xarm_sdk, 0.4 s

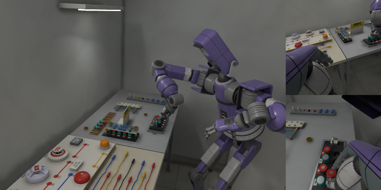R 358 -236 904, 47 -28 -84, -75 -63 -21, 7, tips 15 32 124, 16 63 125, 7 45 63, -10 43 56. L 361 297 1061, -27 -32 -91, -76 65 0, 96, tips 15 12 123, 21 -106 124, 4 -106 125, -13 -107 122. Base. Camera 1104 975 1582, -42 -84 -35, -90 43 5
right.set_servo_cartesian([357.6, -236.0, 904.5, -166.1, -30.3, -56.8])
right.set_gripper_position(66)
right.move_thumb(15.5, 31.8, 123.9)
right.move_index(15.6, 63.3, 124.9)
right.move_middle(6.8, 45.2, 62.5)
right.move_ring(-9.9, 43.0, 55.6)
left.set_servo_cartesian([361.1, 297.5, 1061.1, -180.0, -25.0, -130.2])
left.set_gripper_position(850)
left.move_thumb(15.0, 12.0, 123.1)
left.move_index(21.1, -105.7, 124.2)
left.move_middle(4.0, -106.2, 125.3)
left.move_ring(-12.5, -106.9, 121.5)
base.move(0.0, 0.0, 0.0)

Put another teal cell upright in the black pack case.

right.set_servo_cartesian([356.1, -235.2, 889.5, -166.2, -30.1, -56.3])
right.set_gripper_position(0)
right.move_thumb(16.5, 41.3, 120.9)
right.move_index(17.1, 53.8, 121.9)
right.move_middle(6.8, 44.4, 63.2)
right.move_ring(-9.9, 42.6, 55.7)
left.set_servo_cartesian([360.9, 297.4, 1062.5, -179.9, -25.0, -130.2])
